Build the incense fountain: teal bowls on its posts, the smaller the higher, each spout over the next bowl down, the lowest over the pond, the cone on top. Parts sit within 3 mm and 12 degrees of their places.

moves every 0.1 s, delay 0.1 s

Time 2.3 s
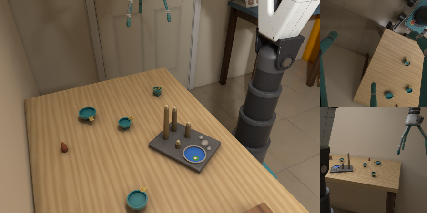C537 R487589520500600500529500404175t500404700i583548700m417548700e541504589

R501499499
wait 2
R500499501500501500500
R499499503500502500500
R498500506499503501500e507516506
R497501507499504501500e509517508
R496502508498505501500e509521508
R495502509498505500500e509521508
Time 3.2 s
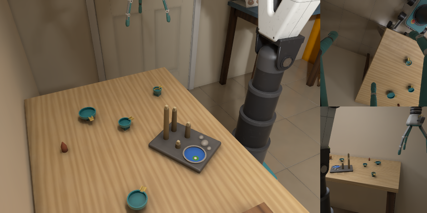C537 R486589522500600499525499403175t500404700i583548700m417548700e543507591

R494503508497506500500
R494505507497506500500
R493506505497506500500e505531506
R493508503497505499500e502531504
R492509500496504499500e498532502
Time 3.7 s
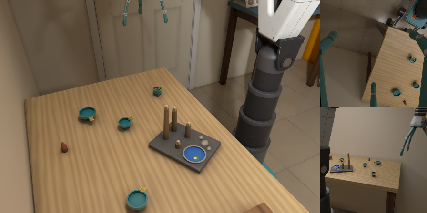C537 R484591525500600495518495402175t500404700i583548700m417548700e546517593

R491510497496504498500e496530500
R489509493e492529498
R489509489497502498500e488527495
R487509485497501499500e485525492
R487508481498499499500e482525490
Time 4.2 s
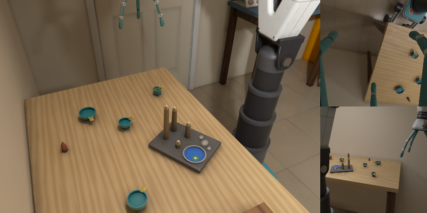C537 R480595524502599490514490402175t500404700i583548700m417548700e542530592

R486506479498498499500e481522489
R486504477499497499500e477518486
R485502475500497499500e474513484
R485500474501496500500e473509483
R484497474502495501500e472508481
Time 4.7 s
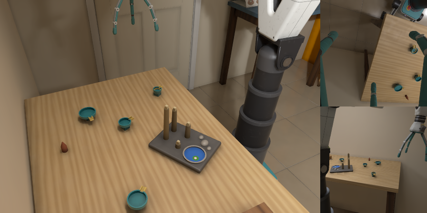C537 R474598516504599488516487402175t500404700i583548700m417548700e532538586

R485495474503495501500e473503482
R485493475504495501500e473501481
R485492477504495502500e474497481
R486490479504495502500e477493483
R487490482504496502500e480492485
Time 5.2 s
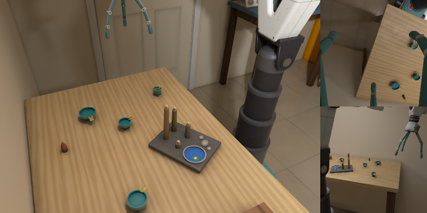C537 R467596507503600492523492403175t500404700i583548700m417548700e521538578

R489489484505496502500e481491485
R490490486505497502500e484492487
R492490489504497502500e487492489
R494491491503497502500e490493491
R496493494503498502500e494495495
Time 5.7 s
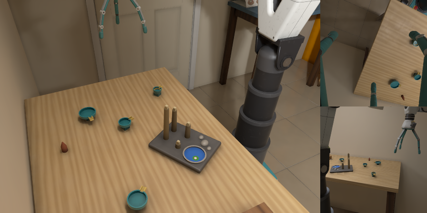C537 R463593502502600498528498404175t500404700i583548700m417548700e514535573

R497495496e497496498
R499497497
hold
hold
hold
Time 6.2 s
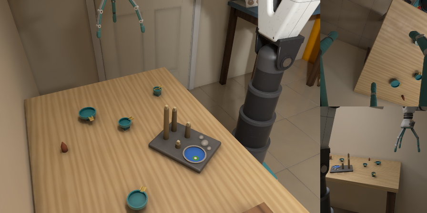C537 R461592501500600500529500404175t500404700i583548700m417548700e513534571

hold
hold
R502498499
R503497498
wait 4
B501503500
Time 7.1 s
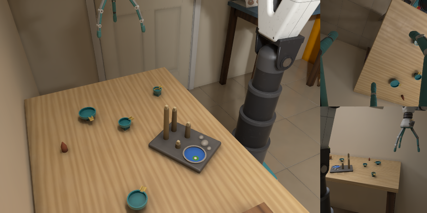C537 R461591501500600500529500404175t500404700i583548700m417548700e513534571

B504513500
B508528499
B513542499
B515550499
B514549500
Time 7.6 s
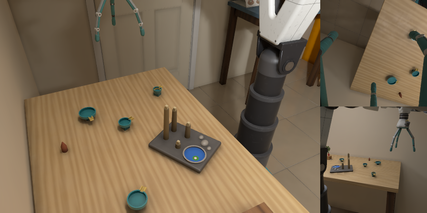C537 R461592486500600500529500404175t500404700i583548700m417548700e512534555

B511538500
B507521500
hold
hold
hold
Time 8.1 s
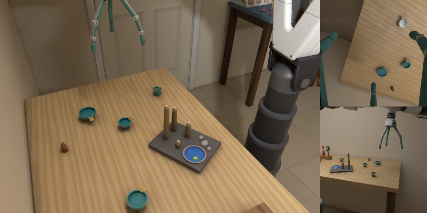C537 R462591473500600501529501404175t500404700i583548700m417548700e514534545

hold
hold
hold
hold
hold
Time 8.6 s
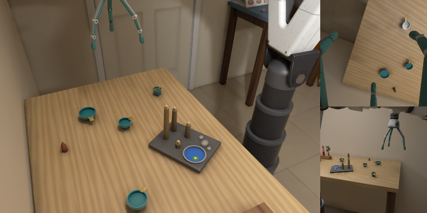C537 R462591474500600500529500404175t500404700i583548700m417548700e513534545

hold
hold
hold
hold
hold
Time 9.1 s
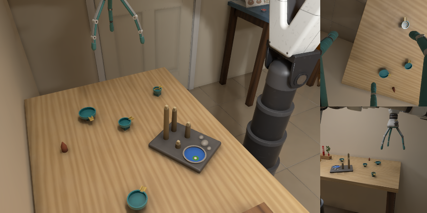C537 R462591474500600500529500404175t500404700i583548700m417548700e513534545

hold
R498502492t500505500i495497500m505497500
R494507484500499500500t500511500i491495500m509495500
R487516468500496500500t500512500i490494500m510494500
R480524455500492500500t500511500i491495500m509495500
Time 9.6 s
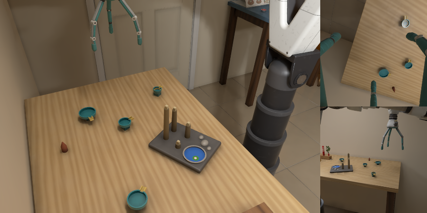C537 R460593471500600500530500405158t500415700i574543700m426543700e510535542

R475530443500487500500t500511500i490495500m510495500
R473533438500484501500t500511500i491495500m509495500
R472535436500482501500t500511500i491494500m509494500
R472536436500482501500t500511500i491494500m509494500
R472539437500482501500t500511500i490494500m509494500
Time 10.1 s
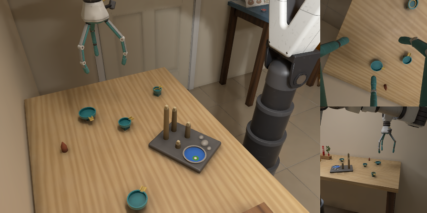C537 R448608447501600500550500413118t500435700i557533700m443533700e497542522

R473543440500482501500t500511500i490495500m510495500
R477546446499484501500t500511500i490495500m510495500
R481548455499487501500t500511500i490494500m510495500
R487543468499491501500t500512500i490494500m510494500
R493535481t500510500i490494500m510494500
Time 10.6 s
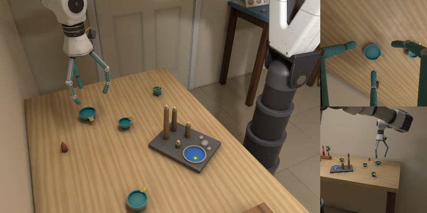C537 R439624429501600500564499424085t500452700i543525700m457525700e491549502

R497522491t500505499i494497499m506496499
Rt500515498i482489497m518489497
R501504498t500501500i499499500m501499500
Rm497502501
hold
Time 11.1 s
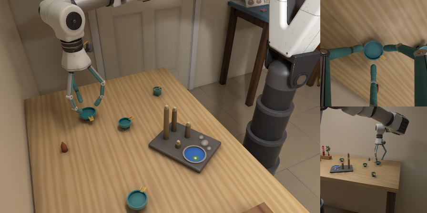C537 R438630427500600500566500425065t500460699i533519699m466519699e491552499

hold
R501504500500500501500
R501509500
R501514500
R501516499i499500500m501500500
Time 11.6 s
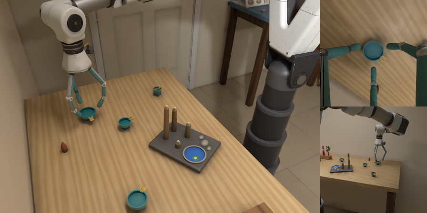C537 R438632427500600500566500425070t500459699i536520699m464521700e491553499

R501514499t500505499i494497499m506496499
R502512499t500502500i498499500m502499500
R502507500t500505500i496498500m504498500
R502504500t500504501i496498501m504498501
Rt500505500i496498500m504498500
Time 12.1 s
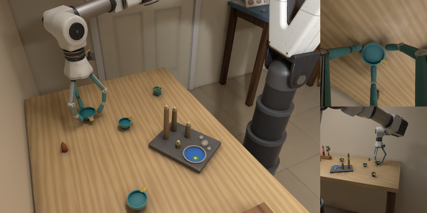C537 R438637427500600500566500425058t500465699i530518699m470518699e491555498

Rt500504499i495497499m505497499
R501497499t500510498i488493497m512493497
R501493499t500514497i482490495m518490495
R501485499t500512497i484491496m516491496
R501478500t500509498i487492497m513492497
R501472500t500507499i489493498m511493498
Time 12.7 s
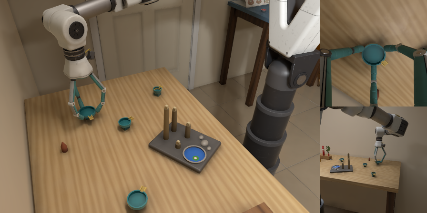C537 R438634427500600500566500425052t500468699i528517699m472517699e491554499

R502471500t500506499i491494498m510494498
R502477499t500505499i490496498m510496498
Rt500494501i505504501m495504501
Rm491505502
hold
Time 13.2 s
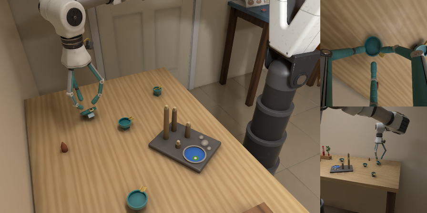C537 R438627427500600500566500425051t500467699i527516699m473516699e490551500

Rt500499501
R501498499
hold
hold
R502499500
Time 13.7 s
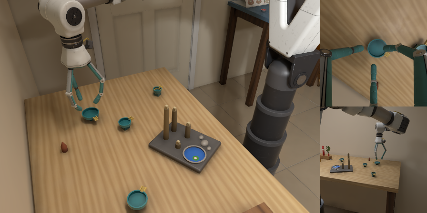C537 R438627427500600500566500425052t500467700i528516699m472516699e490550500

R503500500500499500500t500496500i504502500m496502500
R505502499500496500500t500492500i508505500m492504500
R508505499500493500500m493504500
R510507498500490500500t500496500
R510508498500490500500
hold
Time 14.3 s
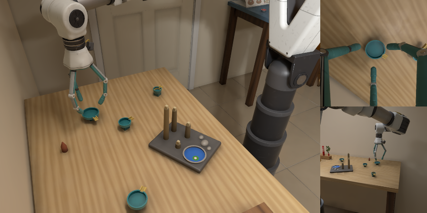C537 R440629427500600500572500431069t500459700i535521699m464520699e491551500

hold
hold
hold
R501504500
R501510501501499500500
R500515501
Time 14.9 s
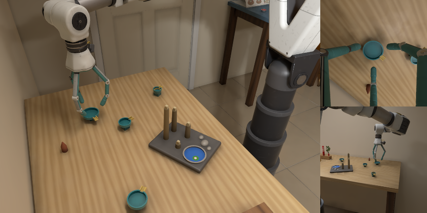C537 R441630427500600500574500433070t500459700i536521699m464520699e491552500

R500516500t500501500i499499501m502499501
R501514500t500505499i495497500m506497499
R502511499t500502500i499499500m502499500
R502507499t500505500i496497500m504498500
R501504499t500504500i496498500m503498500
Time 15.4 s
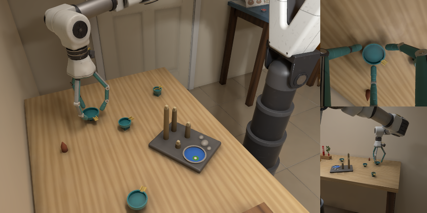C537 R441636427500600500575500434063t500462699i533519699m468519699e492555499

Rt500504500i496498500
Rt500505499i494497499m507496499
R501497500t500510498i487492497m514492497
R502493500t500515496i481489495m519489495
R502485500t500512497i484491496m516491496
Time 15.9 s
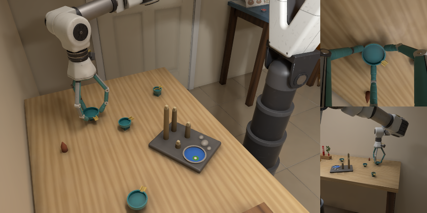C537 R440637427500600500575500434052t500468699i529516699m472516699e492555499

R502477499t500509499i487493497m514492497
R501472499t500507499i489494497m512493497
R501471499t500506499i490494498m510494498
R501477499t500505499i491496498m509495498
Ri492496498m508496498
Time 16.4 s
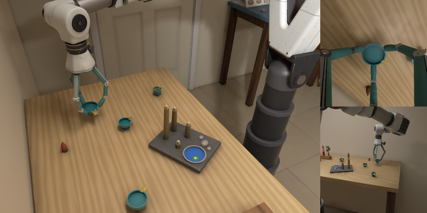C537 R440628427500600500575500434053t500468699i529517699m471516699e491551500

Rt500504499i493496498
hold
Rt500505499i492496498
Rt500508499i489495498m511494498
R502497500t500509498i487494497m513493497
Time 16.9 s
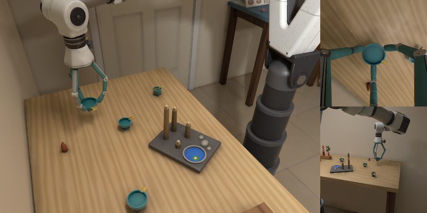C537 R440627427500600500575500434053t500468699i529517699m471516699e491550500

R503491499
R507483497t500507499i489494498m512494498
R518471491500499500500i490494498m511494497
R531462483500498500500t500506499
R545459476500496500500t500506499i491495498m510495498
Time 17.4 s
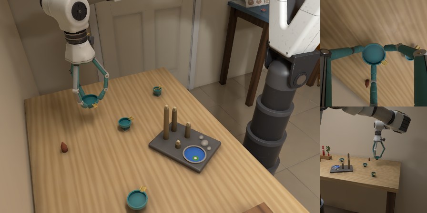C537 R444620425500600500575500434053t500468699i529516699m472516699e490548501

R555461471500494500500i491496498m509495498
R562466468500493500500t500505499
R564471467500492500500
R566475466500492499500
R567477466500492499500
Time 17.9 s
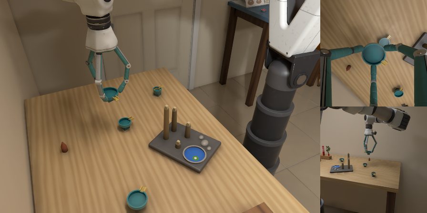C537 R468607412499600500581500442053t500467699i529517699m472516699e489545498

R567478465500492499500
R567478465500492500500e493489471
R568479465500492500500e493484467
R568481465500492500500e493483465
R569486465500492499500e495482459
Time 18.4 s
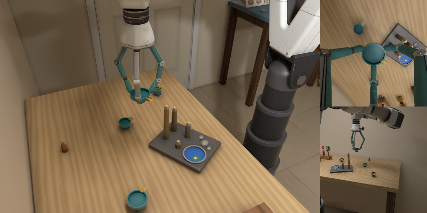C537 R491599399499600500587501450053t500467699i529517699m472516699e486542486

R567492466500493499500e496483459
R558503471e499491463
R546516477
R530534485
R517548492
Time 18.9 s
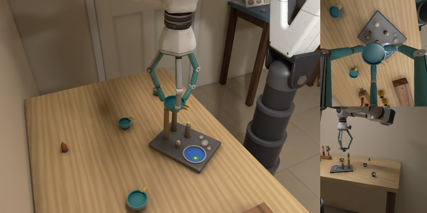C537 R511602388500600500590500455053t500467699i529517699m472516699e485539472

R507557497
R503557499
R502548500
R502537499500499500500
R501523499
